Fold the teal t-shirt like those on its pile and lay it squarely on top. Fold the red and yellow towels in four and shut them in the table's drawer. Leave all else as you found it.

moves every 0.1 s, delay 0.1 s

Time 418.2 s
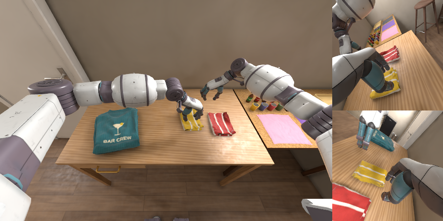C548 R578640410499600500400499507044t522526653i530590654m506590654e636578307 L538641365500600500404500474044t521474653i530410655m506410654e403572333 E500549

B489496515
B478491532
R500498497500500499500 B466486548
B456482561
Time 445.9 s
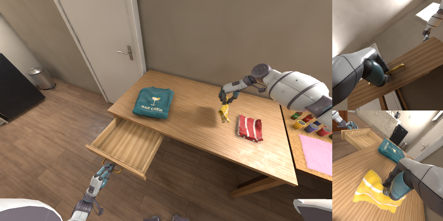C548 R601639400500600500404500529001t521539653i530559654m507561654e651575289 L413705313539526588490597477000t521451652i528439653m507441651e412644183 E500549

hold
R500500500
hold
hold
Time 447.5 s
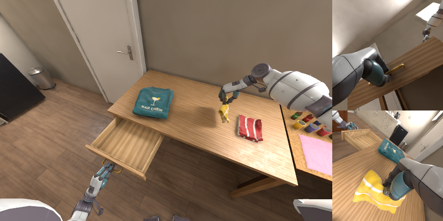C548 R600639400500600500404500529001t521539653i530559654m507561654e651575289 L413705313539526588490597477000t521451652i528439653m507441651e412644183 E500549

R493498494e504495496
R485495488
R481493484
R480494483500501500500
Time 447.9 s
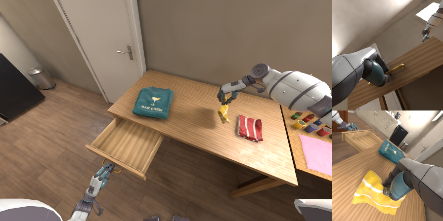C548 R596638397500600500404500529001t521539653i530559654m507561654e653574288 L413705313539526588490597476000t521451652i528439653m507441651e412644182 E500549

R478494482
R476493482
R474493480500501500500
R472493480
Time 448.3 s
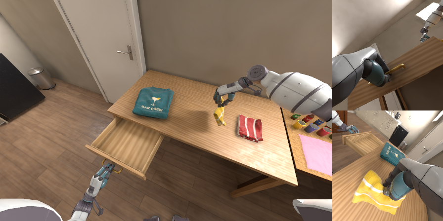C548 R587636390500600500405500530001t521539653i530559654m507561654e655573284 L413705313539526588490597477000t521451652i528439653m507441651e412644182 E500549

R470493479500501501500
R469493479e504496495
R467494478500501501500e503496497
R465494478e501498499
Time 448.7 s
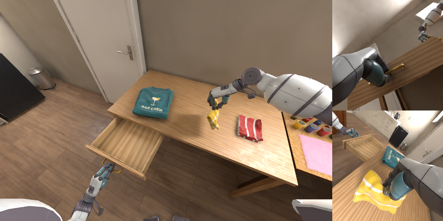C548 R576633382500600500405500532001t521539653i530559654m507561654e657572281 L413705313539526588490597477000t521451652i528439653m507441651e412644183 E500549

R463495478500501500500
R462494479
R460496479500501501500
R459497479
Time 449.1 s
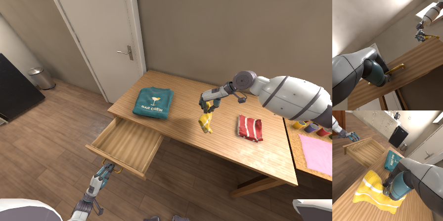C548 R559631372500600500406500533001t521539653i530559654m507561654e657572281 L413705313539526588490597477000t521451652i528439653m507441651e412644183 E500549

R458498479500501501500
R457499480500501500500
R455500479500501500500e488508516
R453501480500501500500e485509518
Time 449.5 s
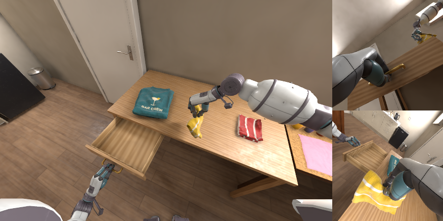C548 R542631364500600500406500535001t521539653i530559654m507561654e654575285 L413705313539526588490597477000t521451652i528439653m507441651e412644183 E500549

R451501480500502501500e482512520
R449501480
R449504480500501500500
R448503481500501500500
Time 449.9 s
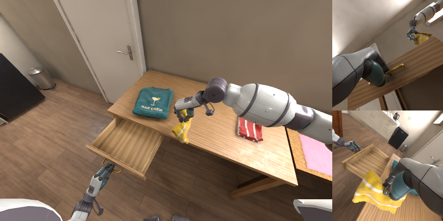C548 R521632356500600500407500537001t521539653i530559654m508561654e647580293 L413705313539526588490597476000t521451652i528439653m507441651e412644182 E500549

R449504483500502500500
R449505485
R450506487501501500500
R451506489501501501500e462518523
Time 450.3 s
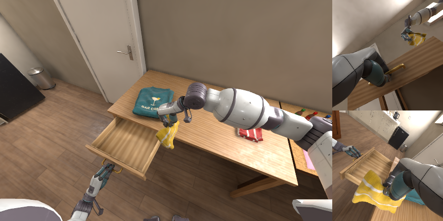C548 R503633350500600500408500538001t521539653i530559654m508561654e634589303 L413705313539526588490597476000t521451652i528439653m507441651e412644182 E500549

R453506492500502501500
R455507495
R456510498
R457512500
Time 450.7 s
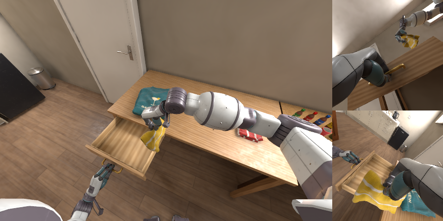C548 R481637346500600499408500540001t521539653i530559654m508561654e618596312 L413705313539526588490597476000t521451652i528439653m507441651e412644183 E500549

R458517501501500500500
R458521501
R460524502
R463525503e466514505
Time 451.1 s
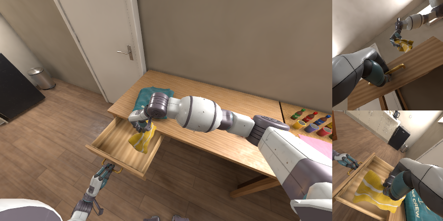C548 R464644347500600500408500540001t521539653i530559654m508561654e601603318 L413705313539526588490597476000t521451652i528439653m507441651e412644182 E500549

R468527503e470512503
R473527504
R478527503
R482526504
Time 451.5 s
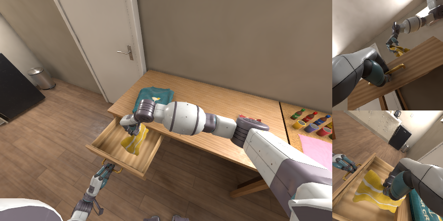C548 R451656349500600500408500540001t521539653i530559654m508561654e588609319 L413705313539526588490597476000t521451652i528439653m507441651e412644183 E500549

R485526504
R488527504
R490526504
R492526504
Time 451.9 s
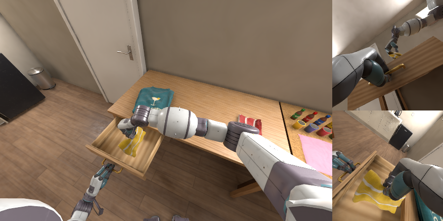C548 R445667350500600500408500540001t521539653i530559654m508561654e581614318 L413705313539526588490597476000t521451652i528439653m507441651e412644183 E500549

R494525503
R496522503
R498513502
hold
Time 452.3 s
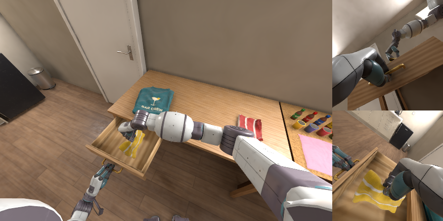C548 R442676352500600500408500540001t521539653i530559654m508561654e577618316 L413705313539526588490597476000t521451652i528439653m507441651e412644183 E500549

R500500500
hold
hold
hold
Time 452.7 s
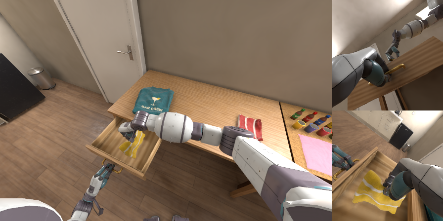C548 R442677352500600500408500540001t521539653i530559654m508561654e576618315 L413705313539526588490597477000t521451652i528439653m507441651e412644183 E500549

hold
hold
hold
hold
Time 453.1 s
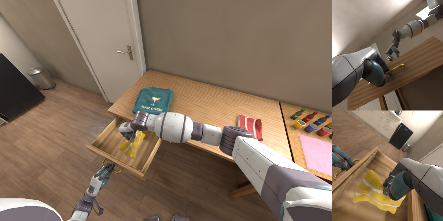C548 R442677352500600500408500540001t521539653i530559654m508561654e577618315 L413705313539526588490597476000t521451652i528439653m507441651e412644183 E500549

hold
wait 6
R497504501
R493508503e492500502
R489512504e488501502
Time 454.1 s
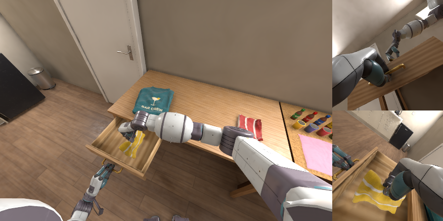C548 R442677352500600500408500540001t521539653i530559654m508561654e576618315 L413705313539526588490597477000t521451652i528439653m507441651e412644183 E500549

R488513505
R487515505
R485515506
R482516507
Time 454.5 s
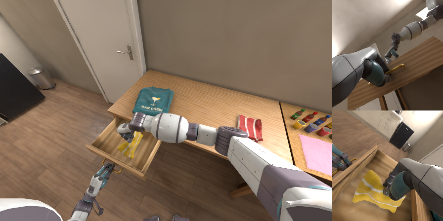C548 R437683354500600500409500540001t521539653i530559654m508561654e570619316 L413705313539526588490597476000t521451652i528439653m507441651e412644183 E500549

R481517508
R479517509
R479516510
R478516509
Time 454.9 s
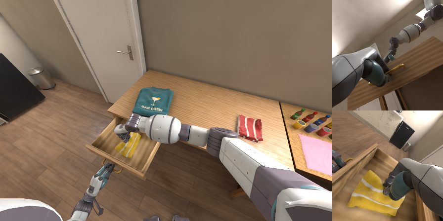C548 R429690358500600500408500540001t521539653i530559654m508561654e561621315 L413705313539526588490597476000t521451652i528439653m507441651e412644183 E500549

R478515509
R478515509
R479514509
R480513509e473496501
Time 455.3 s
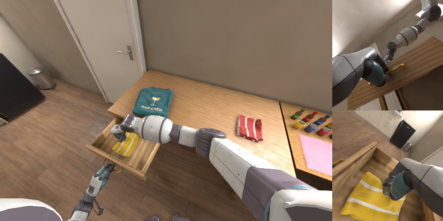C548 R420697362500600499408500540001t521539653i530559654m508561654e549621315 L413705313539526588490597476000t521451652i528439653m507441651e412644183 E500549

R480512508e474490506
R482510508e476486509
R484509507e478490505
R487509506
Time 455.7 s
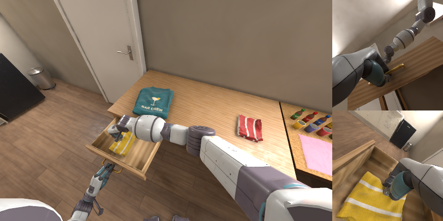C548 R413702365500600500408500540001t521539653i530559654m508561654e538618317 L413705313539526588490597476000t521451652i528439653m507441651e412644183 E500549

R489507504
R494504502
hold
hold
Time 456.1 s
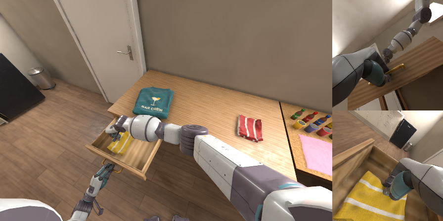C548 R408705367500600500409500540001t521539653i530559654m508561654e531616316 L413705313539526588490597476000t521451652i528439653m507441651e412644183 E500549

R500499500
hold
R498501500
R497503501
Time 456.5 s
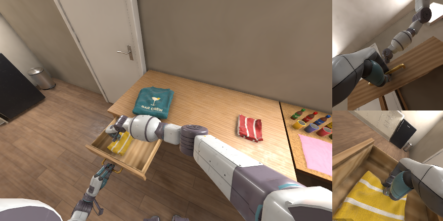C548 R407705368500600500409500540001t521539653i530559654m508561654e531617316 L413705313539526588490597477000t521451652i528439653m507441651e412644183 E500549

R497504501
R497504501
hold
hold
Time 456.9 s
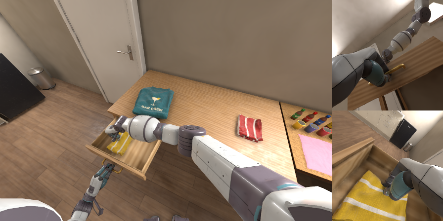C548 R406707368500600500408500540001t521539653i530559654m508561654e529617315 L413705313539526588490597477000t521451652i528439653m507441651e412644183 E500549

R501501501
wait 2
Rt504530490
Rt503522493i499494497m499498497
Rt501505498i499511500m498513500
Rt501493500i499521501m499522500
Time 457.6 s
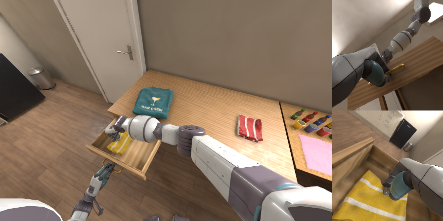C548 R406707368500600500409500540001t521539653i530560654m507561654e528616315 L413705313539526588490597476000t521451652i528439653m507441651e412644183 E500549

R500500500t500489501i500522500m499520500
Rt500486502i500518500m500514500
Rt500494501i500508500
Rt500499500i500502500m500502500
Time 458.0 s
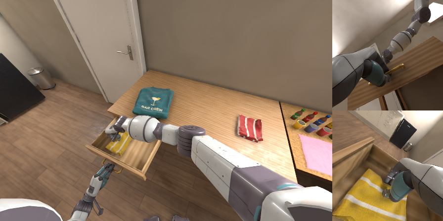C548 R406707368500600500409500540028t521533653i530581655m506582654e528617315 L413705313539526588490597476000t521451652i528439653m507441651e412644183 E500549

hold
R500500500
R499500500
hold
R499499500
hold
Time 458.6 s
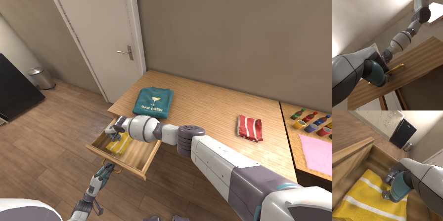C548 R406707368500600500409500540035t521530653i530586655m506586654e528616315 L413705313539526588490597477000t521451652i528439653m507441651e412644183 E500549

R499499500
R499500500
hold
R499500500
hold
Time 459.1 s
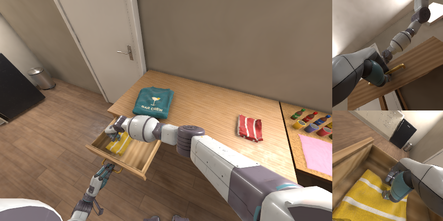C548 R405707368500600500409500540035t521530653i530586655m506586654e527616315 L413705313539526588490597477000t521451652i528439653m507441651e412644183 E500549

hold
hold
R500492500
R501485500
R501478500
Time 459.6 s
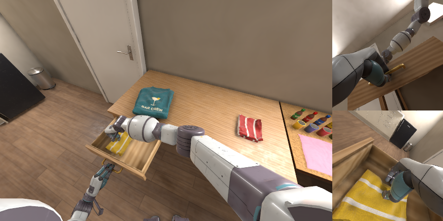C548 R405706368500600500409500540035t521530653i530586655m506586654e528616315 L413705313539526588490597477000t521451652i528438653m507441651e412644183 E500549

R502477499
R503474498e512491510
R504471498e513490511
R506468498e515490511
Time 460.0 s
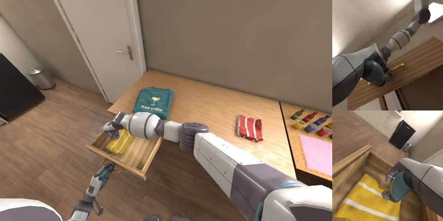C548 R406697368499600500409499540035t521530653i530586655m506586654e532614318 L413705313539526588490597477000t521451652i528439653m507441651e412644183 E500549

R507467496e517492511
R508466496e518491511
R511466496
R513467495
